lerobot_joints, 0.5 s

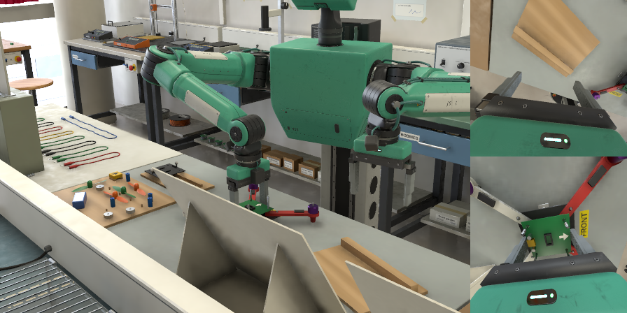R joints 103 14 -111 99 -80 70 6, 532 18 43, 0 0 -100, -97 25 0, 87. L joints 105 63 -97 102 98 -95 -143, 564 384 171, 0 0 -100, -3 -100 0, 110. Torso joints 594. Base. Camera 1688 824 680, -76 -56 -33, -58 81 -4
{"right_j1.pos": 103.0, "right_j2.pos": 13.7, "right_j3.pos": -111.5, "right_j4.pos": 99.1, "right_j5.pos": -80.0, "right_j6.pos": 70.0, "right_j7.pos": 5.5, "right_grip.pos": 79, "left_j1.pos": 105.2, "left_j2.pos": 63.3, "left_j3.pos": -96.6, "left_j4.pos": 102.4, "left_j5.pos": 97.8, "left_j6.pos": -95.4, "left_j7.pos": -142.8, "left_grip.pos": 100, "t1.pos": 594.2, "forward.pos": 0.0, "left.pos": 0.0, "turn_left.pos": 0.0}

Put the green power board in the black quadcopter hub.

{"right_j1.pos": 102.3, "right_j2.pos": 13.6, "right_j3.pos": -112.0, "right_j4.pos": 99.0, "right_j5.pos": -80.9, "right_j6.pos": 69.4, "right_j7.pos": 5.7, "right_grip.pos": 70, "left_j1.pos": 105.2, "left_j2.pos": 63.3, "left_j3.pos": -96.6, "left_j4.pos": 102.4, "left_j5.pos": 97.8, "left_j6.pos": -95.4, "left_j7.pos": -142.9, "left_grip.pos": 100, "t1.pos": 594.2, "forward.pos": 0.0, "left.pos": 0.0, "turn_left.pos": 0.0}
